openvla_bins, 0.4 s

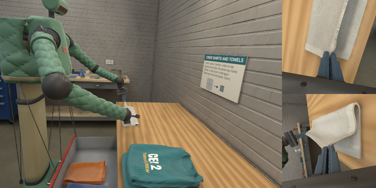R -107 179 1334, 0 19 98, 17 97 -18, 2. L -168 70 1735, 23 97 11, -97 23 -8, 3. Base. Camera 1387, 7 -97 -24

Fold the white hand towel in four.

143 120 128 132 127 131 0 144 113 127 126 124 142 4 128 128 128
